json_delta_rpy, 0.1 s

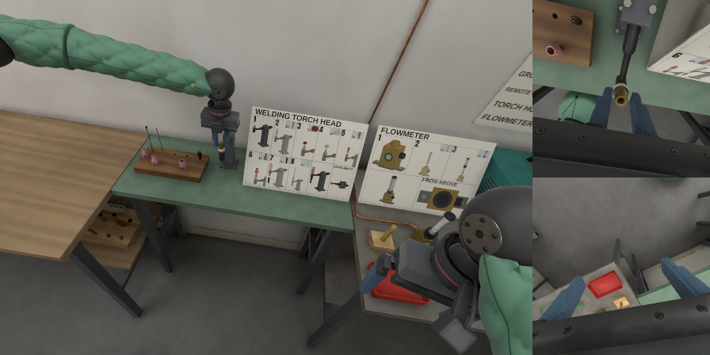R 498 -611 1212, 0 0 -100, 0 100 0, 110. L 856 -83 1050, 0 0 -100, 24 -97 0, 26. Base. Camera 289 -422 1604, 65 19 -73, 38 -92 10

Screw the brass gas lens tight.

{"left": {"position": {"x": -0.5, "y": 0.5, "z": -0.7}, "rotation": {"roll": 0.1, "pitch": 0.1, "yaw": 11.8}}}
